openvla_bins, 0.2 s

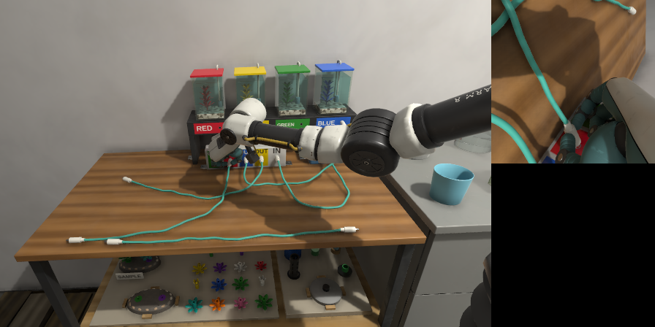R -49 -1 921, 20 39 90, -95 28 9, 1, tips 22 35 108, 19 57 107, 7 45 63, -10 44 55, -22 42 51. Base. Camera 466, -4 -88 -48

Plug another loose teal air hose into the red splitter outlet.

128 126 128 127 125 126 0 128 128 128 128 128 128 128 128 128 128 128 128 128 128 128 128 128 128
